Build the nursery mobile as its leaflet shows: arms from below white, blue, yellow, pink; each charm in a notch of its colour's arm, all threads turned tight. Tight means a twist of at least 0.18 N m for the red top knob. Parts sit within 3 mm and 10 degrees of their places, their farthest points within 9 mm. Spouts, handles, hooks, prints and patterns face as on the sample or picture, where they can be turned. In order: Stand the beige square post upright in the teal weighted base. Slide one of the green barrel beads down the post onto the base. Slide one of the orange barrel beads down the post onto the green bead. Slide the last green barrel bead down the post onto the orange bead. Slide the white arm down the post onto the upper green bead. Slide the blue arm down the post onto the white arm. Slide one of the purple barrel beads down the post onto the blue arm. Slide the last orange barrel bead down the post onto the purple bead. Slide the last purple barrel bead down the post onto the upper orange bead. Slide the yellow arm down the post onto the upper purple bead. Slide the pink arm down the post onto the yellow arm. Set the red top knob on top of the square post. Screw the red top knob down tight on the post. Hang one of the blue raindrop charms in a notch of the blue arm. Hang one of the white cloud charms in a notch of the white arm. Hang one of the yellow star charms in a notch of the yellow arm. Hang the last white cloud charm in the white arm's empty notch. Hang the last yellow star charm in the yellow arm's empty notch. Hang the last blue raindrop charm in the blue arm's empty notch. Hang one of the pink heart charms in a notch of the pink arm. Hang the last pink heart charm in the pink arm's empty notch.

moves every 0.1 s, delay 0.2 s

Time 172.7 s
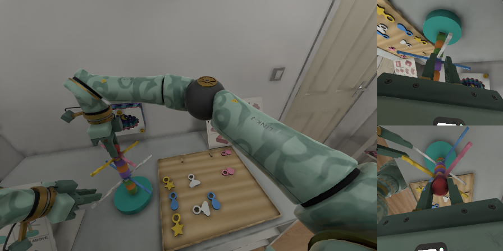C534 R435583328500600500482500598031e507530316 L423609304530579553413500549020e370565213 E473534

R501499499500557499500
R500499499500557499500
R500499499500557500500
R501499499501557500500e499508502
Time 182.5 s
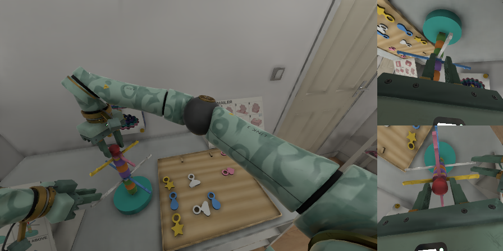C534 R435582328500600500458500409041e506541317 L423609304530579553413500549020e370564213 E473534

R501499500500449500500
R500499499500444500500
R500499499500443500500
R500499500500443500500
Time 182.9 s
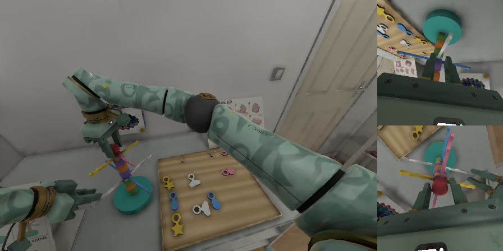C534 R435582328500600500500500400041e507539317 L423609304530579553413500549020e370564213 E473534

R501499500500443500500
R501500500500443500500
R501499500500443500500e500498500
R500499500500443500500
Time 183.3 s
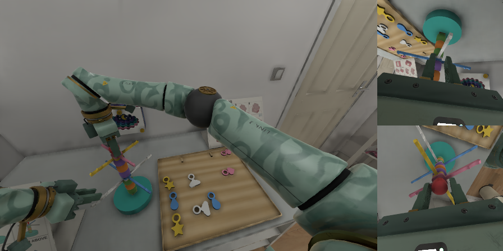C534 R435582328500600500574500433041e507536317 L423609304530579553413500549020e370564213 E473534

R500500499499443500500
R500500499500443500500
R500499499500443500500
R501499500500443500500
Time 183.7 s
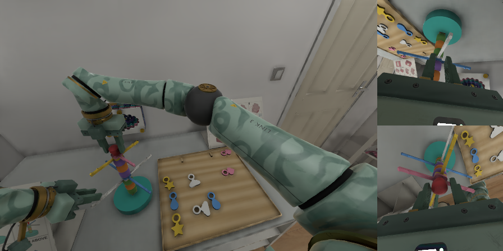C534 R435582328500600500599500510041e507534317 L423609304530579554413500549020e370565213 E473534

R501499500499443500500
R501499500499443501500
R500500499500443501500
R500500499500443500500
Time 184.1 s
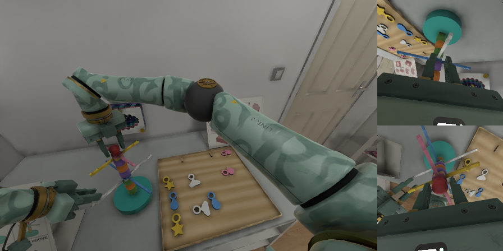C534 R435582328500600500551500586041e507531316 L423609304530579553413500549020e370565213 E473534

R500499500500443500500
R500499500500443500500
R501499499499443500500
R501499499499443500500
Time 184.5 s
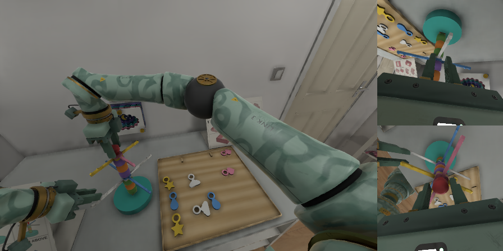C534 R435582328500600500480500598041e507529316 L423609304530579553413500549020e370565213 E473534

R500499500500443501500
R500500500500443501500
R501500500500455500500
R501499499500477500500
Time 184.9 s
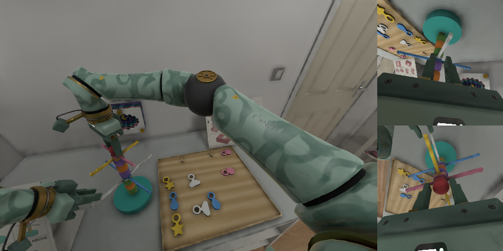C534 R435582328500600500414500551041e507527315 L423609304530579553413500549020e370565213 E473534

hold
hold
R500500500500501500487
hold
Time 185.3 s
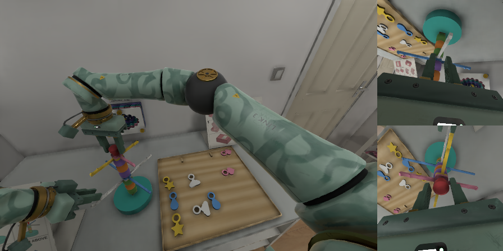C534 R435582328499600500401499512041e508526315 L423609304530579553413500549020e370565213 E473534

hold
R501499500500500500495
R501499500500512500500e499503501
R500499500500535500500
